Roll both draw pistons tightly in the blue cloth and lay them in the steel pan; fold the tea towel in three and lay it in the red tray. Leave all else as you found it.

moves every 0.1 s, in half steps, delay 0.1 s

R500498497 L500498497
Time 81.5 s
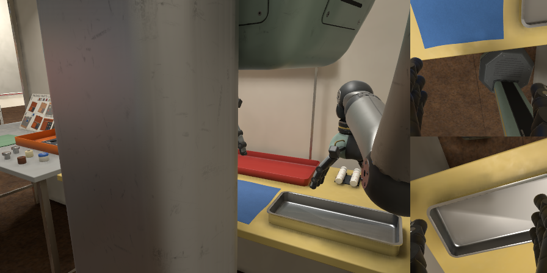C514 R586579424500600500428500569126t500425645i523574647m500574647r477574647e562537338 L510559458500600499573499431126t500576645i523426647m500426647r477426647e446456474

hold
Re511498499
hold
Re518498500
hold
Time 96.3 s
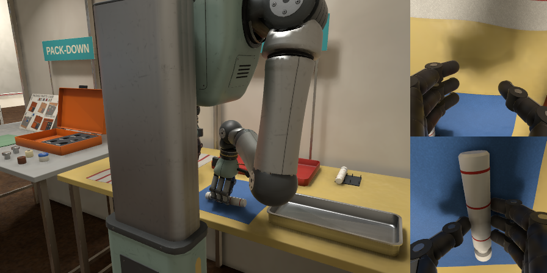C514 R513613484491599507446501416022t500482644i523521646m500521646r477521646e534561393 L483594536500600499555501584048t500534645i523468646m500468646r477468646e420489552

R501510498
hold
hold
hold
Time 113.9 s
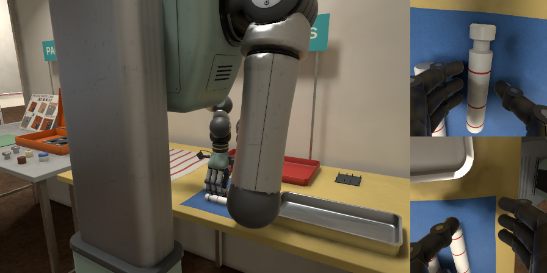C514 R529604459500600500445500416048t500467645i523532647m500532646r477532646e519560371 L510613503499600500554500584038t500529645i523473647m500473647r477473647e452507529

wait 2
Lt500497500i500504500m500504500r500504500
L498500499t500495500i500505500m500505500r500505500
Li500505500m500505500r500505500
Lt500495500i500505500m500505500r500505500
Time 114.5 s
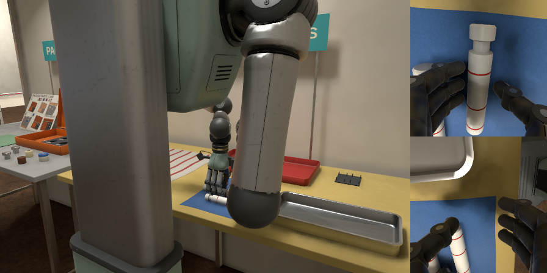C514 R529605459500600500445500416048t500467645i523532647m500532646r477532646e519560371 L510613503500600500554500584031t500526645i523477647m500477647r477477647e451507529

L500500497t500495500i500505500m500505500r500505500
Lt500495500i500505500m500505500r500505500
Lt500501500i500505500m500505500r500505500
Lt500495498i500502499m500502499r500502499
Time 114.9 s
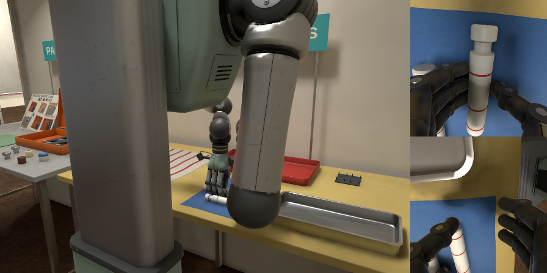C514 R529604459500600500445500416048t500467645i523532647m500532646r477532646e519560371 L510614502500600500554500584024t500523645i523481647m500481647r477481647e452507529

Lt500489496i500504498m500504498r500504498
L501494498t500483494i500506497m500506497r500506497
L504486495
L515482489i500508498m500508498r500508498e516488500
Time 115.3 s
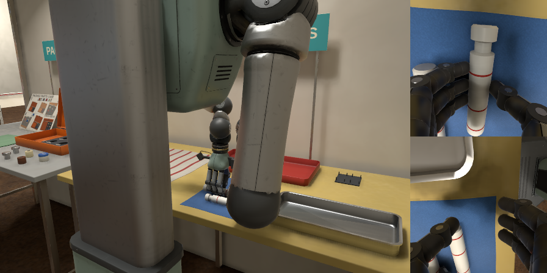C514 R529605459500600500445500416048t500467645i523532647m500532646r477532646e519560371 L510613502500600500554500584022t500521644i523481646m500481646r477481646e452507529

L525484482t500486495e527492496
L535488477e533498492
L536496476500498500500e537504487
L531504479
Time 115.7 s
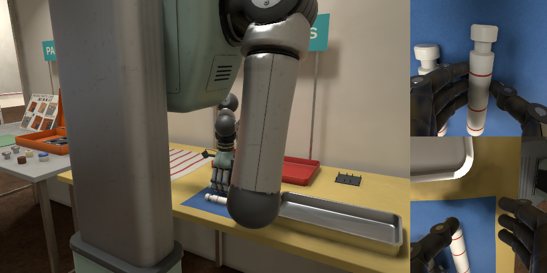C514 R529605459500600500445500416048t500467645i523532647m500532646r477532646e519560371 L516611499500600500554500584022t500521644i523482647m500482647r477482647e457506528

L521512484
L511512491
L504510495
L500506497
